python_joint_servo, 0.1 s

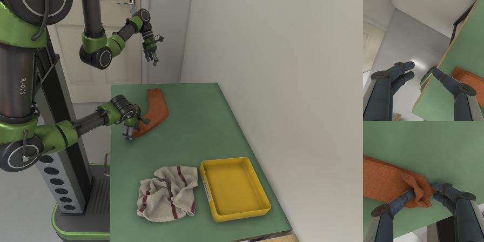R joints -49 -29 112 22 -44 148, 231 0 868, 2 6 -100, -33 -94 -6, 35, tips 0 -26 145, 12 26 146, -12 26 146. L joints 62 -12 117 39 -112 70, 287 462 967, 12 16 -98, 54 -84 -7, 35, tips 0 27 145, 12 -26 146, -12 -25 146. Torso joints 768. Base. Camera 334 -711 1664, 11 71 -70, 99 -3 12
right.servo_j([-0.851, -0.507, 1.961, 0.381, -0.765, 2.580])
right.gripper.move(0.035)
right.move_thumb(0.000, -0.026, 0.145)
right.move_index(0.012, 0.026, 0.146)
right.move_middle(-0.012, 0.026, 0.146)
left.servo_j([1.080, -0.204, 2.048, 0.682, -1.951, 1.215])
left.gripper.move(0.035)
left.move_thumb(0.000, 0.027, 0.145)
left.move_index(0.012, -0.026, 0.146)
left.move_middle(-0.012, -0.025, 0.146)
torso.move(0.768)
base.move(0.000, 0.000, 0.000)

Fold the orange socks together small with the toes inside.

right.servo_j([-0.859, -0.496, 1.951, 0.376, -0.762, 2.589])
right.gripper.move(0.027)
right.move_thumb(0.000, -0.021, 0.145)
right.move_index(0.012, 0.022, 0.146)
right.move_middle(-0.012, 0.023, 0.146)
left.move_index(0.012, -0.027, 0.146)
left.move_middle(-0.012, -0.026, 0.146)
base.move(0.000, 0.000, 0.001)
